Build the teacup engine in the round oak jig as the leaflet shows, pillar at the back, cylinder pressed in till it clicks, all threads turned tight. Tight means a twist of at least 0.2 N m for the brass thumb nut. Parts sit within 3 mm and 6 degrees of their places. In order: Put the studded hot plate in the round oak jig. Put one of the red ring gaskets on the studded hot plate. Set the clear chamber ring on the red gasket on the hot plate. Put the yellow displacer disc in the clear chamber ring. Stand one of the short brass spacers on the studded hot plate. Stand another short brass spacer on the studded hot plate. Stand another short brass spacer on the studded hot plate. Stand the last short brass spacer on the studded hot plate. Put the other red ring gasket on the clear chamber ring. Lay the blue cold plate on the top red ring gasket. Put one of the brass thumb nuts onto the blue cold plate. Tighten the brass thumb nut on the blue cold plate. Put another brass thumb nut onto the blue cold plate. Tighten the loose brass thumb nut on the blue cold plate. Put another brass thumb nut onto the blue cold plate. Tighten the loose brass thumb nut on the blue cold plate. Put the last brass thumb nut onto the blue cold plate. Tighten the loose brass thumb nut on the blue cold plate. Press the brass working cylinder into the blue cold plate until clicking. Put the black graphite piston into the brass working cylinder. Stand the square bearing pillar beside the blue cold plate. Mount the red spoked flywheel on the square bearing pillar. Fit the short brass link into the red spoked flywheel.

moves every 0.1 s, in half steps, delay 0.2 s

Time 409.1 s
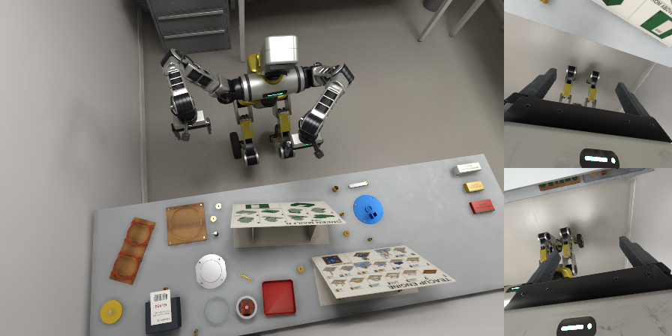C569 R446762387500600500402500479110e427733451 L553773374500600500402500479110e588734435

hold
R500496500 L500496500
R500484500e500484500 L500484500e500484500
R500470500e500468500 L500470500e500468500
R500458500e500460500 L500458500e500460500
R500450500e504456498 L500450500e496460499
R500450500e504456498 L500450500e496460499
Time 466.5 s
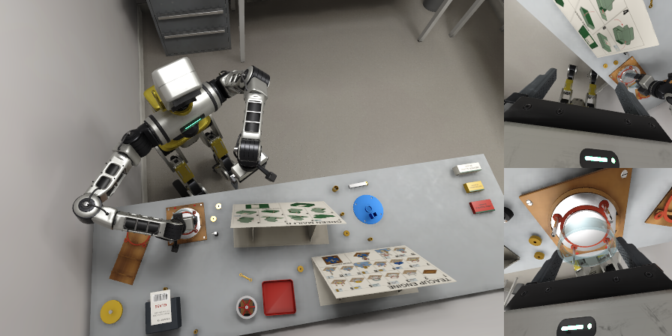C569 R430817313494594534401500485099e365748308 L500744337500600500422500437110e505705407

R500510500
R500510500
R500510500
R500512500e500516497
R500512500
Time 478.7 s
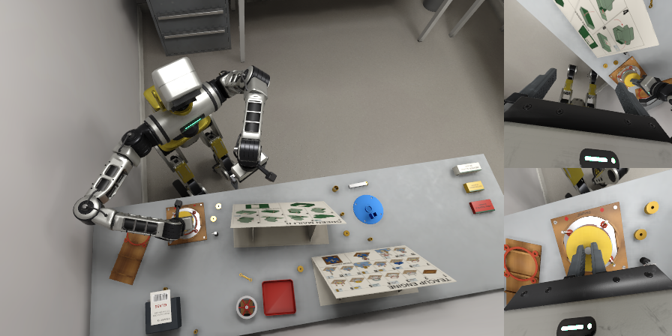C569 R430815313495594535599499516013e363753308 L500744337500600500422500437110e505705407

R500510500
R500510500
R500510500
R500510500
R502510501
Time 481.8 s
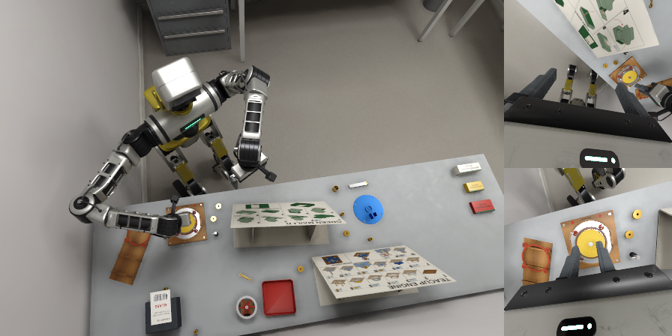C569 R430795313495594534599499515031e362747309 L500744337500600500422500437110e505705407

R500500500
hold
B500500501
B500500511
B500500527
R502500501 B500500544
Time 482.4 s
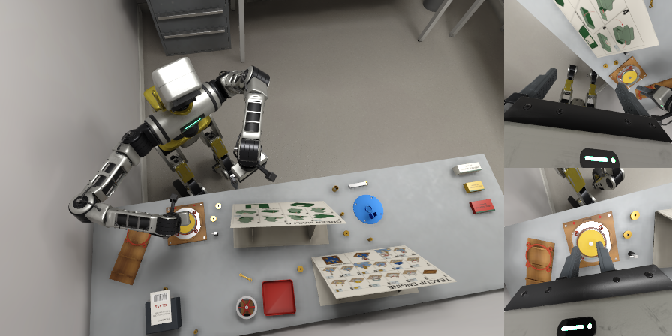C569 R431794313495594534599499517031e364747309 L501744338500600500423500436110e505705408

R503500502 L503500502 B500500555
B500500559
B500500556
B500500545
B500500529
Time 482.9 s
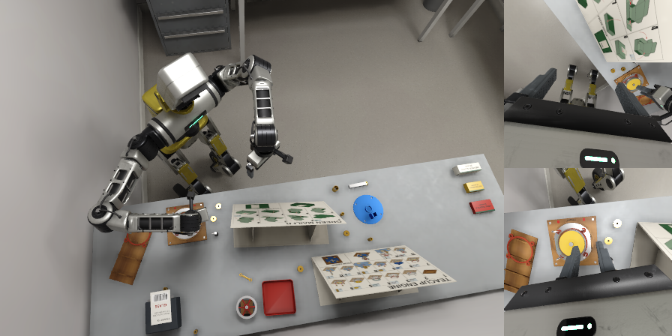C569 R453794316488594533593500536031e388747299 L516744354500600500437500422110e506705424

L498500499 B500500512
R497500498 L497500498
hold
hold
hold
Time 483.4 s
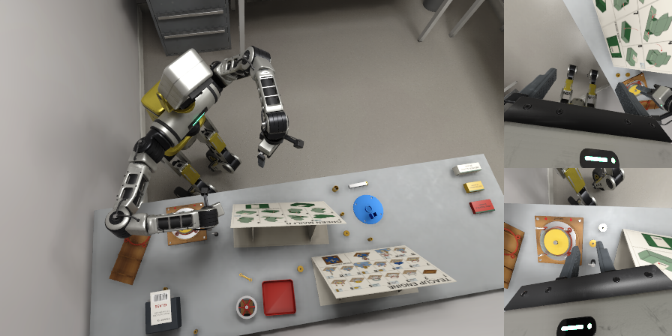C569 R458794318486594532591500541031e394747297 L519744359500600500441500419110e506705428

R493506490494512505500
R484514478488526509500
R477520468483536512500
R477522458479546515500
R478522446475554517500
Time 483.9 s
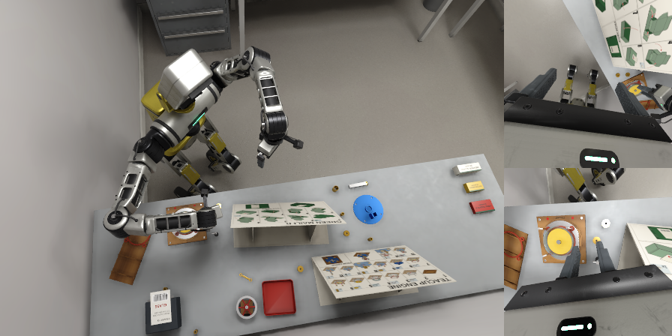C569 R456796314486595528596506528031e391748297 L519744359500600500441500419110e506705428

R479520437474560515500
R486514432472562514500e490496503
R490510430470562513500e496492502
R492508430468562509500e500498500
R494508428470562507500e503498500
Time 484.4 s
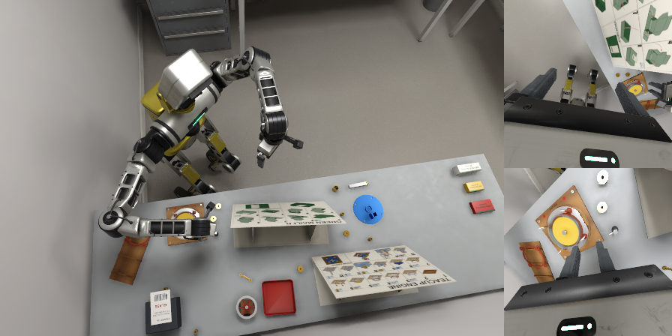C569 R450801296483598512592520465031e388748298 L519744359500600500441500419110e506705428

R494508428469562505500e504494501
R495506429469562502500
R495506429468564499500
R495508429470564497500
R495508429468562496500
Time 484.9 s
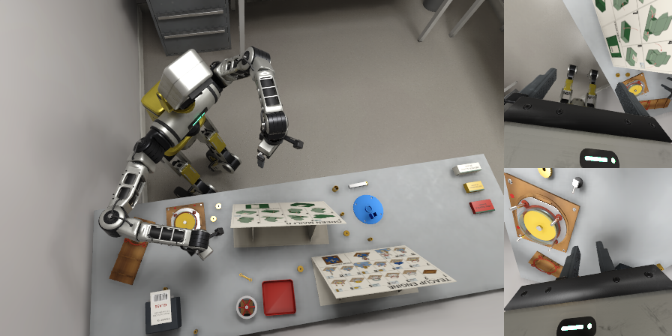C569 R449803276481598494554505416031e389748298 L519744359500600500441500419110e506705428

R498508429468562493500
R498508429467562491500
R498508429468560489500e513494500
R501508428468560486500
R501508428468560483500
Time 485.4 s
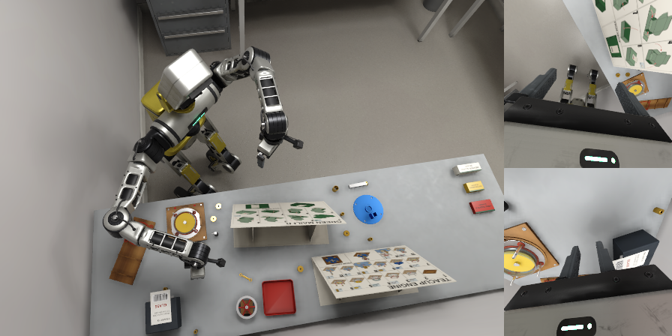C569 R448806257479595477497476403031e393748297 L519744359500600500441500419110e506705428

R501508428467558481500
R501508428467558478500
R501508431468558476500
R502508430466556475500
R502508430466556472500
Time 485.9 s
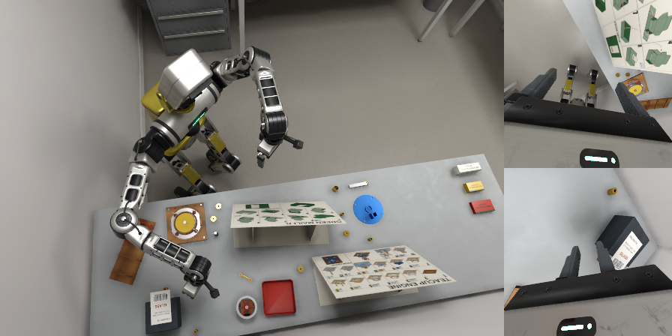C569 R448808239478590462446457428031e399750296 L519744359500600500441500419110e506705428

R502508430467554471500e531510498
R502508430467552468500e533508499
R501508431466552465500
R502510434469548465500
R502514440471544466500
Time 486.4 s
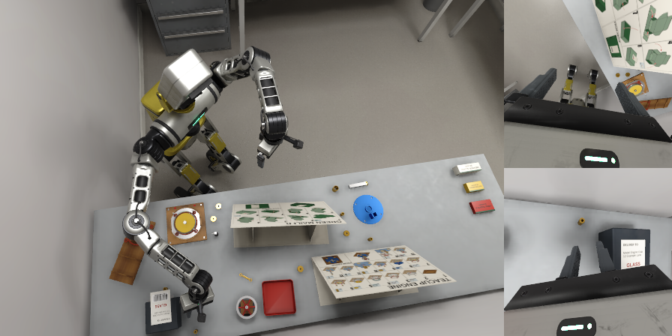C569 R448810219478581446409463481031e408753295 L519745359500600500441500419110e506705428

R503522452473538470500
R502528467477532473500
R501528481482524477500
R502528491486518482500
R500526497491512488500
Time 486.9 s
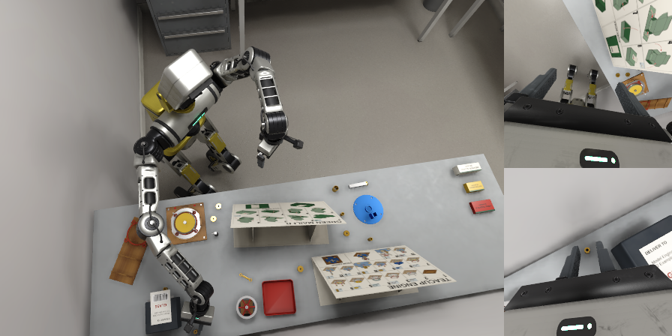C569 R448816206478573435403493524031e415760296 L519744359500600500441500419110e506705428

R500526500495506494500
R500516500
hold
hold
hold
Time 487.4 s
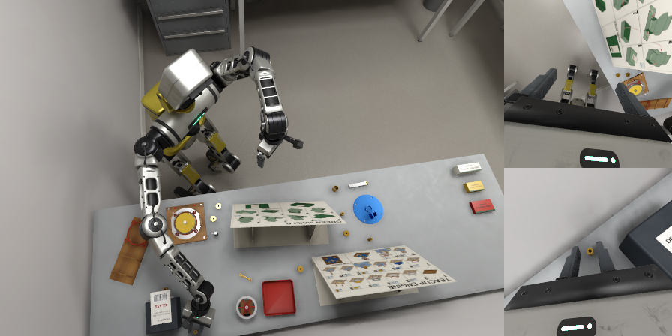C569 R448821205479571433405500530031e415763296 L519744359500600500441500419110e506705428

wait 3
R502518501
R502534501
R500538500
R500530500500502500500
R502518501
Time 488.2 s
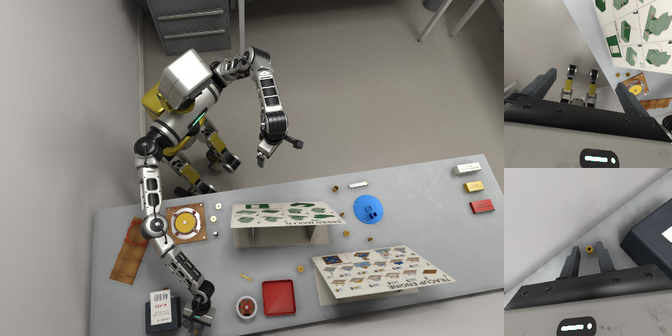C569 R449826206479571433405500530031e417766296 L519745359500600500441500419110e506705428

hold
hold
R498500499500500500470
hold
hold
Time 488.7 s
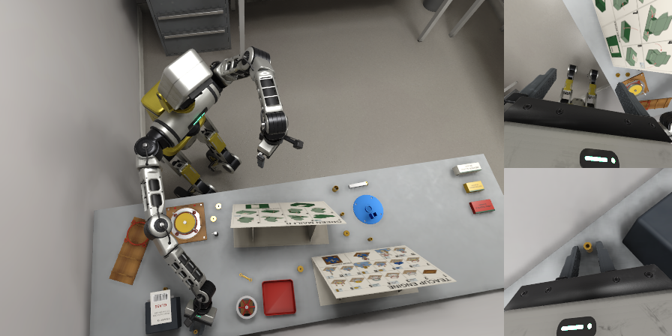C569 R449829206478571433405500531025e418768296 L519744359500600500441500419110e506705428

hold
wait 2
R500482503503496502500
R500466503506492505500
R499462504513486510500
R502468511521478518500e500474500
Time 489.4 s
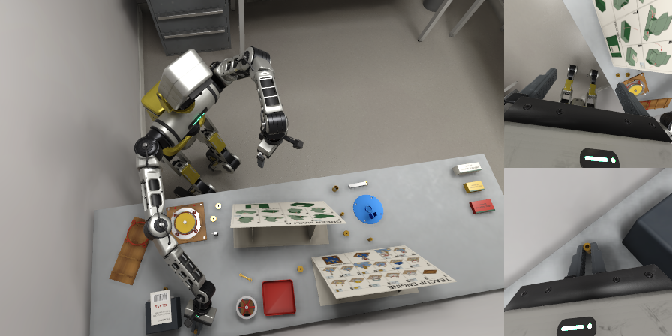C569 R449826206479571433404498529012e417765296 L519745359500600500441500419110e506705428

R502470524528470523500
R501470538534462525500
R499478552538456526500
R502488561539452524500
R502492564541448523500
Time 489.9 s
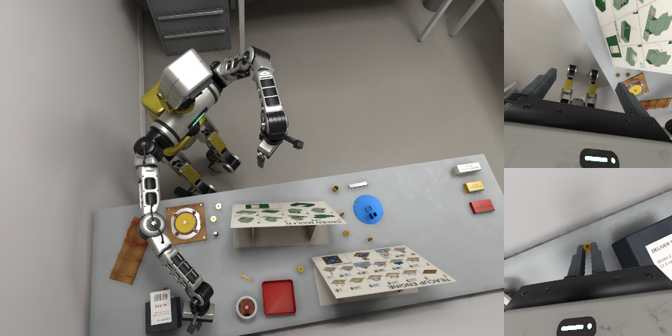C569 R449818212481582447403476499012e412758295 L519745359500600500441500419110e506705428

R501494566539446521500
R503494567540446517500
R501492566539444514500e479486502
R502490564537442510500e479486502
R503492567537442507500e483492500
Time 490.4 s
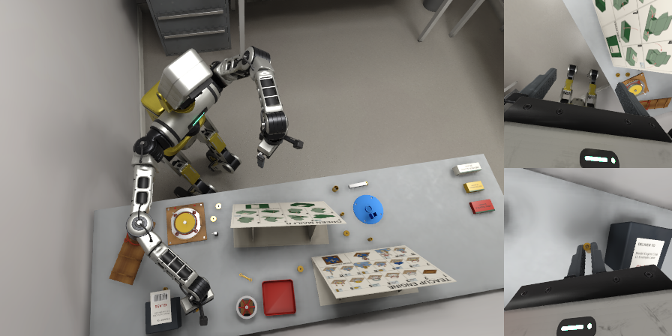C569 R450815232485595473427471438012e405754295 L519745359500600500441500419110e506705428

R503492567536442505500
R504492565536442502500
R504490565535442496500
R501490566535440493500
R501490566534440491500
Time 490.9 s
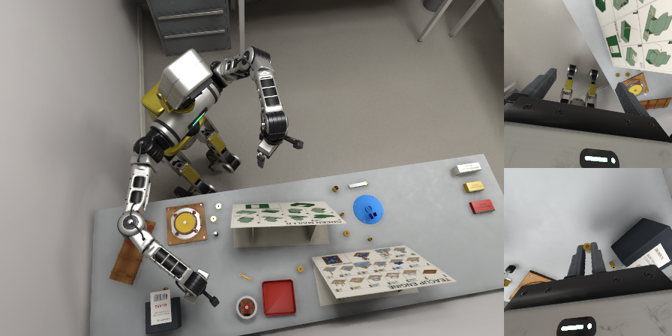C569 R450812250490600500474497403012e400754295 L519744359500600500441500419110e506705428

R504490565534440488500
R504488565532442484500e483498502
R502488564531442481500
R504486565529442477500
R504488565529444474500
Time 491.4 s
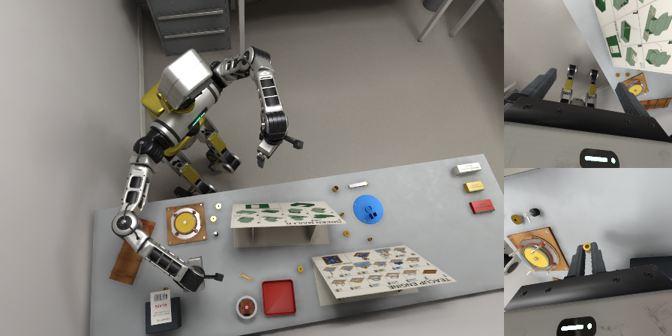C569 R451810266495597524526524406012e395754296 L519745359500600500441500419110e506705428

R501488566530446470500
R502486564529446467500
R504486562528448466500
R504486562526450465500
R502486558523456462500
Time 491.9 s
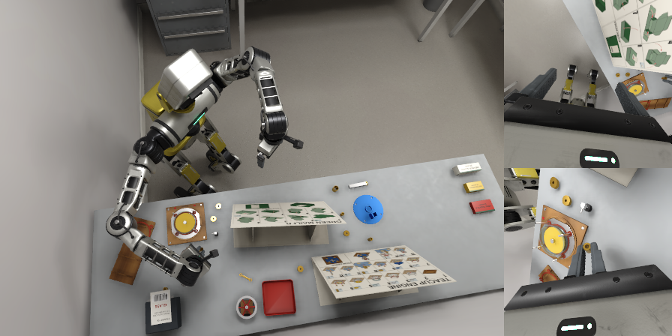C569 R452806286502586551579529447012e390758296 L519744359500600500441500419110e506705428

R501488553522462464500
R502490544518468469500
R503490537515474474500e490502503
R501492528511480478500e490500503
R502494521508486483500e493498502
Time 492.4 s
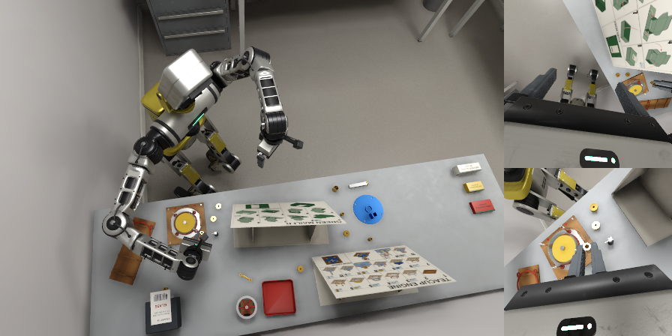C569 R453802300507573567598507482012e385760297 L519744359500600500441500419110e506705428

R502498511504494491500
hold
hold
hold
B500500495
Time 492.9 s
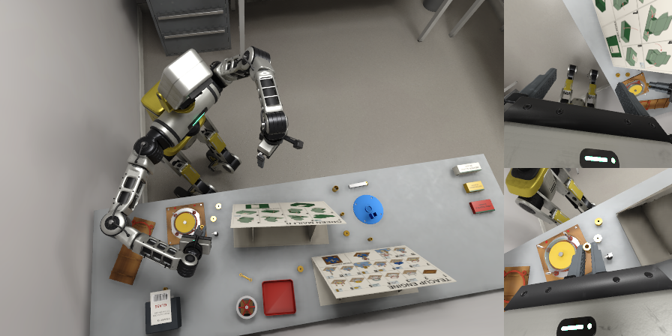C569 R453802303508570571599500488012e384760297 L519744359500600500441500419110e506705428

B500500482
R498500499 L498500499 B500500464
B500500449
R496500499 L497500498 B500500442
B500500442
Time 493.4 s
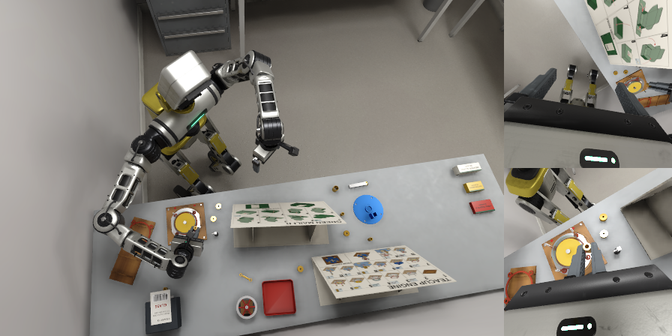C569 R441802301515570569598500479012e372760302 L513745350500600500433500425110e506705420

B500500448
B500500461
R503500500 B500500480
hold
R504500501500498500500 L503500502
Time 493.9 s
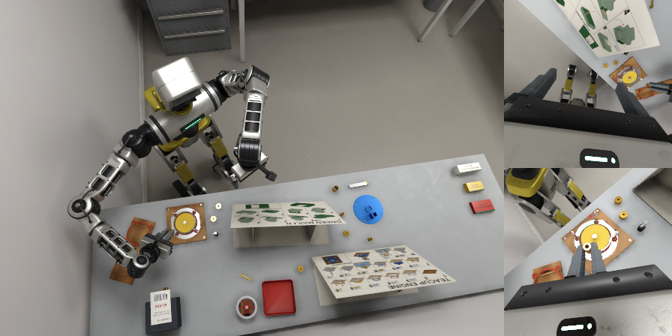C569 R420802300527570566593500462012e353760313 L499744336500600500422500438110e504705407

hold
hold
R500504500
R501520498
R501536498
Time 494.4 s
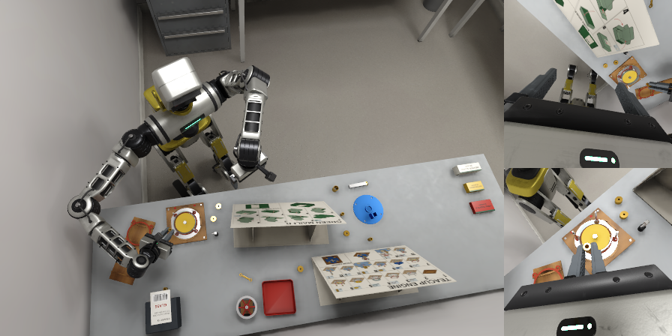C569 R421803300526570566593500464012e354760312 L500744337500600500422500437110e505705407

R501540498
R500534500
R500518500
R500506500499500502500
hold
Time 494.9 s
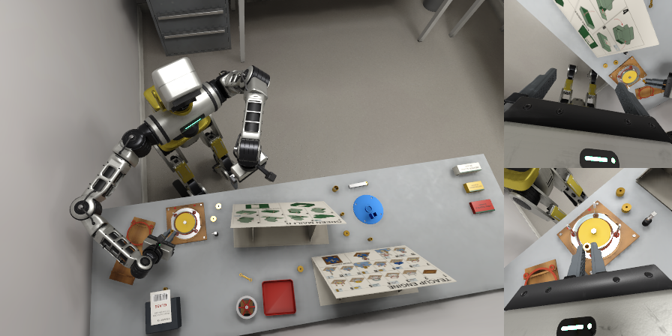C569 R421811300526570566593500464012e354762312 L500744337500600500422500437110e505705407

hold
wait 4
R501504498501502498500
R501508498
R500510500
R500510500
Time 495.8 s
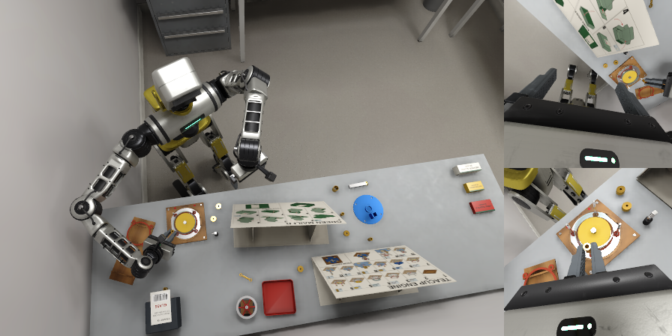C569 R421811299526570566593500463012e355762312 L500744337500600500422500437110e505705407

R500512500
R500512500
R500510500
R500510500
R500512500
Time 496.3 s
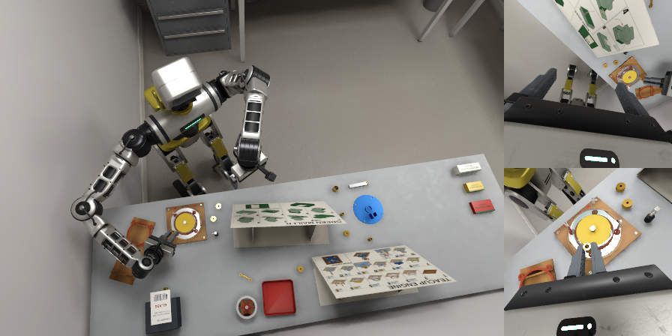C569 R421814300527570566593500463012e355763312 L500744337500600500422500437110e505705407

R500512500
R500510500
R500510500
R500510500
R500512500
